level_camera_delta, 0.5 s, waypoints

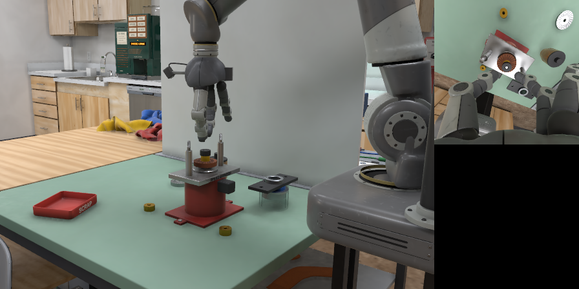R -26 200 1063, 0 100 0, 23 0 97, 33, tips 0 -29 176, 30 121 161, 0 27 178, -30 125 157. Camera 415, 0 22 98, 100 -1 0

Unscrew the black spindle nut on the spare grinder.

R500529500500500500501t500499500i500505495m500501500r500500500
